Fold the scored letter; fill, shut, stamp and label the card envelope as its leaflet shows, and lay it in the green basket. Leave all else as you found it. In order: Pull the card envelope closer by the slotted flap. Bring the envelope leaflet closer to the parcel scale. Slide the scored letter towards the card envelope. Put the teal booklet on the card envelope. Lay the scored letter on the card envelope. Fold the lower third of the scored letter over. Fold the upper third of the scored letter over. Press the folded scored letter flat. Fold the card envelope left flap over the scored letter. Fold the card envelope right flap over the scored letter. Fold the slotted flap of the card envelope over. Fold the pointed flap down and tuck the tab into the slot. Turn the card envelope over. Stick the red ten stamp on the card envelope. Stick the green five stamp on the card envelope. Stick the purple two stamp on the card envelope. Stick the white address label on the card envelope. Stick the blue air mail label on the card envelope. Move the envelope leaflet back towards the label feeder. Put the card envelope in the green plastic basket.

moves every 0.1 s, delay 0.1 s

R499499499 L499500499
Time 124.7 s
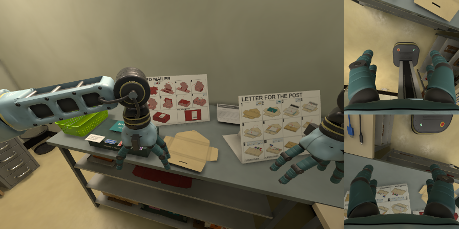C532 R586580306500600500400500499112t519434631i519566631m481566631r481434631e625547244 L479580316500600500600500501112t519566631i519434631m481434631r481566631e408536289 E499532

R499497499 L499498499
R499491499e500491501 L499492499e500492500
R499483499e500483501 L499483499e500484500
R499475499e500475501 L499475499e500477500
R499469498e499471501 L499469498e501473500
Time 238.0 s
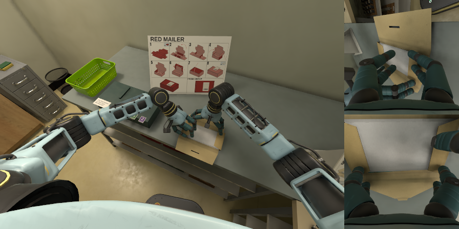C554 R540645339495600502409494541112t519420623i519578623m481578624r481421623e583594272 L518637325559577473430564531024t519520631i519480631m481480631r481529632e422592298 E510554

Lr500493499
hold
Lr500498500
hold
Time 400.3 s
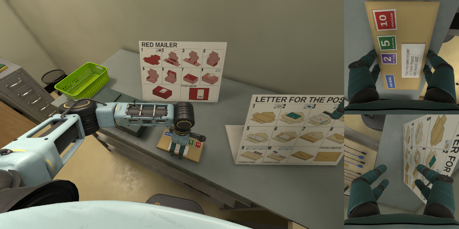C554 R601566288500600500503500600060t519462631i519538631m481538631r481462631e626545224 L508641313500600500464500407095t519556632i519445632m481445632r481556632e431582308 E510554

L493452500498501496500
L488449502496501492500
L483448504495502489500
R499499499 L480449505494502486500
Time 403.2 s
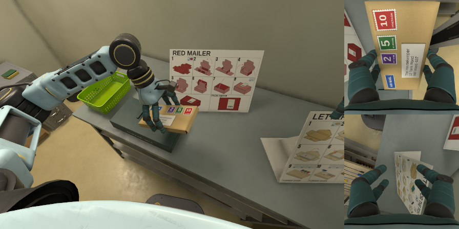C554 R601566288500600500503500600060t519462631i519538631m481538631r481462631e622545225 L493593317538591482457500410095t519556632i519445632m481445632r481556632e400568304 E510554

B518568499
B518568499
B518567500
B518566500
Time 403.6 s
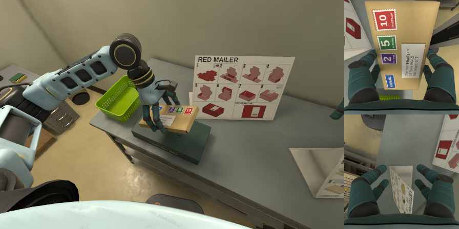C554 R602566288500600500503500600060t519462631i519538631m481538631r481462631e623545225 L494593317538591482457500410095t519556632i519444632m481445632r481556632e401568304 E510554

B517563499
B516560499
B515555499
B513550500
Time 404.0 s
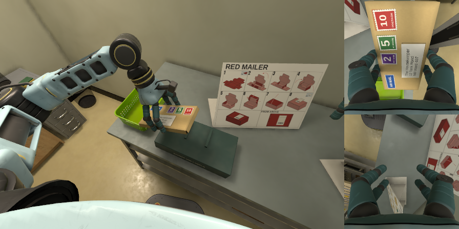C554 R602566288500600500503500600060t519462631i519538631m481538631r481462631e624545224 L494593317538591482457500410095t519556632i519445632m481445632r481556632e402568304 E510554

R501500498 B511544500
B510538500
B509531499
B507524499
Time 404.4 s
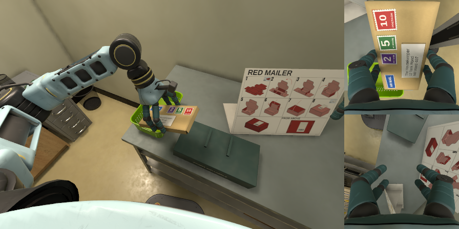C554 R602566288500600500503500600060t519462631i519538631m481538631r481462631e625545224 L494593317538591482457500410095t519556632i519445632m481445632r481556632e404568303 E510554

B504517500
B502509500
hold
hold
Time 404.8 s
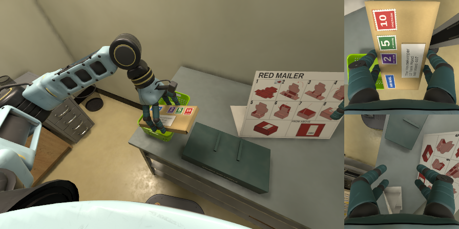C554 R602566288501600500503500600060t519462631i519538631m481538631r481462631e627545223 L494593316538590482457500410095t519556632i519444632m481445632r481556632e405568302 E510554

hold
hold
hold
hold
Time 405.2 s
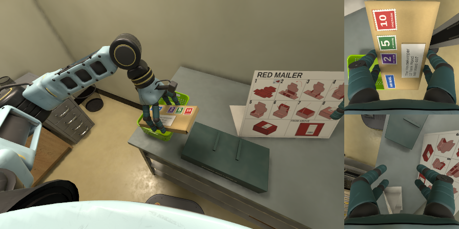C554 R601567288500600500503500600060t519462631i519538631m481538631r481462631e626545224 L494593317538591482457500410095t519556632i519444632m481445632r481556632e404568303 E510554

hold
hold
L499503504499493502500
L498507510499486504500
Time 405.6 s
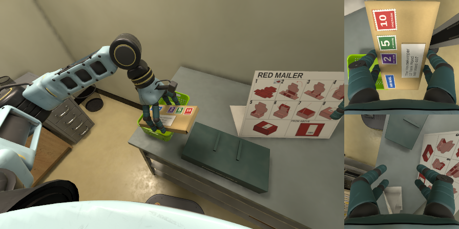C554 R601566288500600500503500600060t519462631i519538631m481538631r481462631e626545224 L494593317538591482458500409095t519556632i519444632m481445632r481556632e404568303 E510554

L498510513498480506500
L497510514498479506500
L498510514498478506500
L498510514498479506500
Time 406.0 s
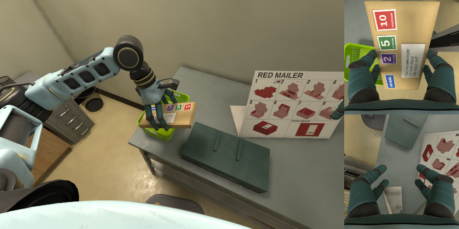C554 R601566288500600500503500600060t519462631i519538631m481538631r481462631e626545224 L493597322535593488479495402095t519556632i519444632m481445632r481556632e405568303 E510554

L498510514498479506500
L497510515499479506500
L497510515499479506500
L498510514499479506500
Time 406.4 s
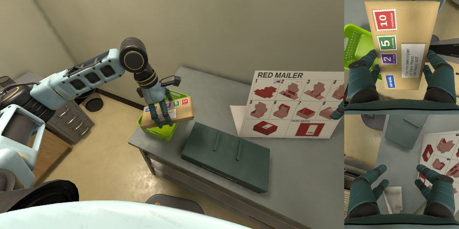C554 R601566288500600500503500600060t519462631i519538631m481538631r481462631e626545224 L493601327531595494506492401095t519556632i519444632m481445632r481556632e407568304 E510554

L498509514498479506500
L498510514498478506500m500510502r500486502
L498510514498478506500
L498510514498479506500
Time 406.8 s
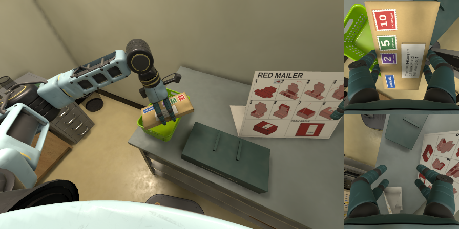C554 R601566288500600500503500600060t519462631i519538631m481538631r481462631e626545224 L492604333524597498532490406095t519556632i519444632m481444632r481556632e410569306 E510554

L498510515498479507500
L498510514498479507500
L498510514499479506500
L498510514499479506500
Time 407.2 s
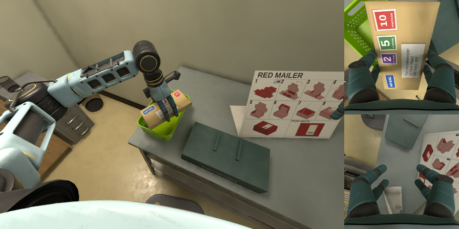C554 R601566288500600500503500600060t519462631i519538631m481538631r481462631e626545223 L491608338516599501556491418095t519556632i519444632m481444632r481556632e414569308 E510554

L498510515499479506500e512497506
L498510515498479506500
L498510515498479506500
L498510515498479506500
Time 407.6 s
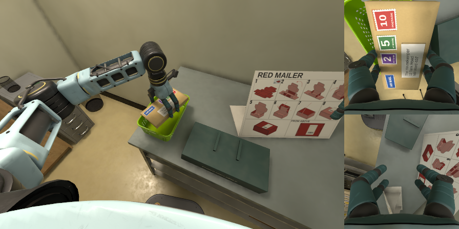C554 R601566288500600500503500600060t519462631i519538631m481538631r481462631e626545223 L491612344509600501576494435095t519556632i519444632m481444632r481556632e419569310 E510554

L498510515499479506500
L497509514499480506500
L498506509499486504500
L498503504
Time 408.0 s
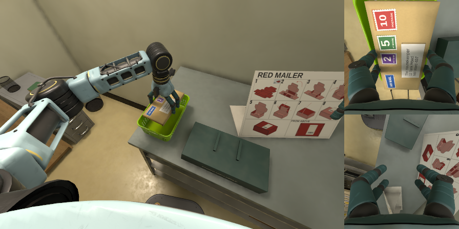C554 R601566288500600500503500600060t519462631i519538631m481538631r481462631e626545223 L490616349501600500590499456095t519556632i519444632m481444632r481556632e424569311 E510554

hold
hold
hold
L499515500
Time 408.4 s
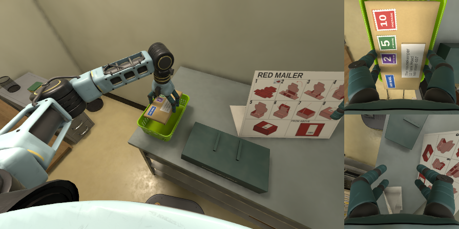C554 R601566288500600500503500600060t519462631i519538631m481538631r481462631e626545223 L490616350500600500591500459095t519556632i519444632m481444632r481556632e424569311 E510554

L500530500
L500540500
L499541500
L499539499
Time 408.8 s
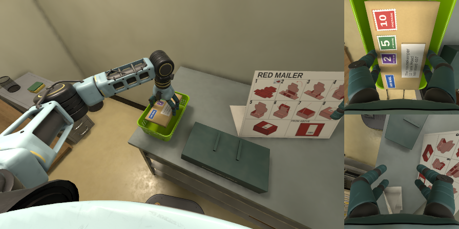C554 R601566288500600500503500600060t519462631i519538631m481538631r481462631e626545223 L490626350500600500591500459095t519556632i519444632m481444632r481556632e425574310 E510554

L499537499501499500500
L499531499
L499524499
L499518499e502503499
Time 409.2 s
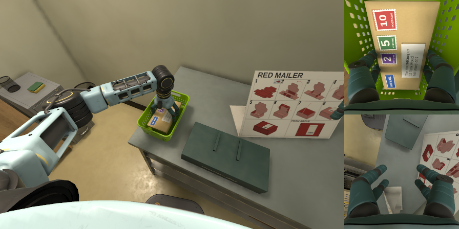C554 R601566288500600500503500600060t519462631i519538631m481538631r481462631e626545223 L490639350500600500591500460095t519556632i519444632m481444632r481556632e426579308 E510554

L499514499
L499509499
hold
hold
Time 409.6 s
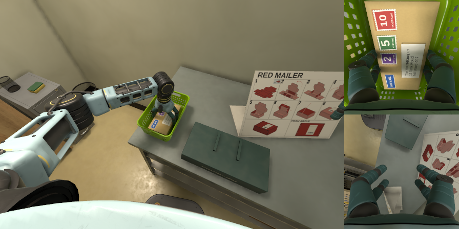C554 R601566288500600500503500600060t519462631i519538631m481538631r481462631e626545223 L490644350500600500591500460095t519556632i519444632m481444632r481556632e427579308 E510554

hold
L499498499t500495501i500509502m500507501r500490502
Lt500498501i500503501m500502501r500497501
Lt500501500i500499500m500499500r500501500
L499500499t500503500i500497500m500497500r500503500
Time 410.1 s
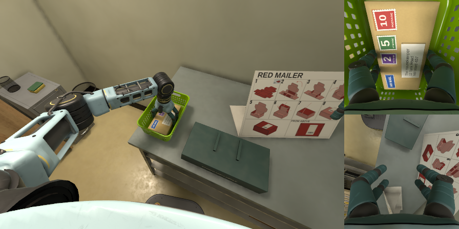C554 R601566288500600500503500600060t519462631i519538631m481538631r481462631e626545223 L490644350500600500591500460097t519557632i519443632m481443632r481557632e427579308 E510554

Li500498500
L499496499
L499481499t500502500i500498500m500498500r500502500
L499464499t500502499i500497499m500498499r500502499
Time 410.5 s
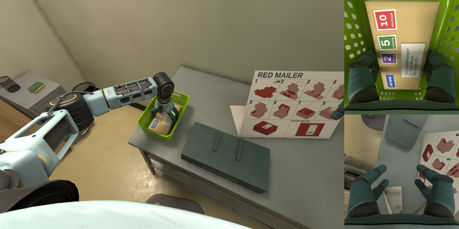C554 R601566288500600500503500600060t519462631i519538631m481538631r481462631e626545223 L490643350500600500591500460102t519559632i519441632m481441632r481559632e426579308 E510554

L499452499t500502499m500498499r500502499
L499448499i500498499m500498499r500502499
L499447499t500501500
L498448497
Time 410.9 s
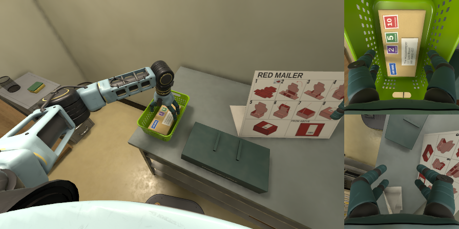C554 R601566288500600500503500600060t519462631i519538631m481538631r481462631e626545223 L490627350500600501592500460107t519562631i519438631m481438631r481562631e424573310 E510554

L495450490e493481504
L491454480e488482502
L487460470
L486466467e481486497
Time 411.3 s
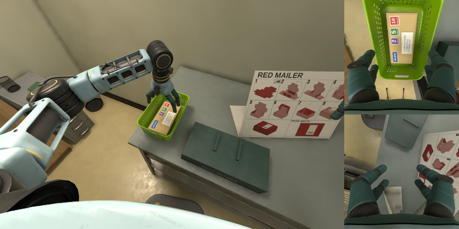C554 R601567288500600500503500600060t519462631i519538631m481538631r481462631e626545223 L488610346500600501591500460108t519562631i519438631m481438631r481562631e420567311 E510554

L489477475e485490497
L494489486e493493499
hold
hold
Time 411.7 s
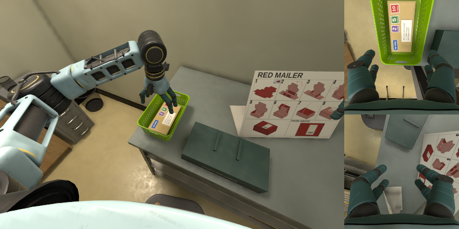C554 R601566288500600500503500600060t519462631i519538631m481538631r481462631e626545224 L486602338500600501591500460108t519562631i519438631m481438631r481562631e416564310 E510554

hold
hold
hold
hold
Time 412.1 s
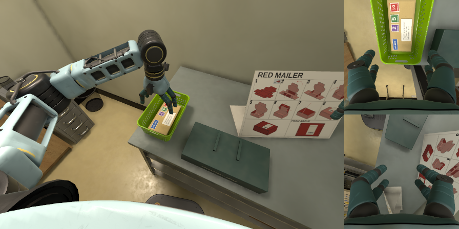C554 R601566288500600500503500600060t519462631i519538631m481538631r481462631e626545223 L486603338500600500591500460108t519562631i519438631m481438631r481562631e416564310 E510554

hold
hold
hold
hold
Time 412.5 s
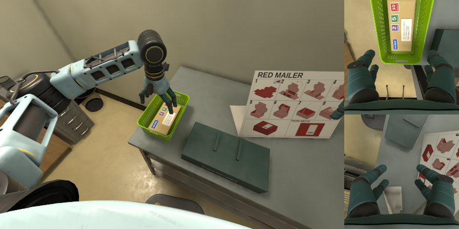C554 R601566288500600500503500600060t519462631i519538631m481538631r481462631e626545223 L486603338500600500591500460108t519562631i519438631m481438631r481562631e416564310 E510554

hold
hold
hold
hold
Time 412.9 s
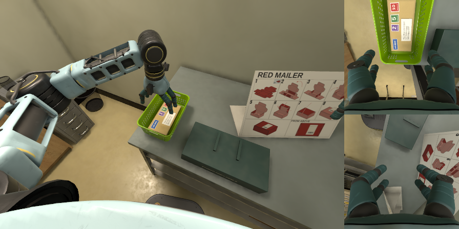C554 R601566288500600500503500600060t519462631i519538631m481538631r481462631e626545223 L486603338500600500591500460108t519562631i519438631m481438631r481562631e416564310 E510554

done
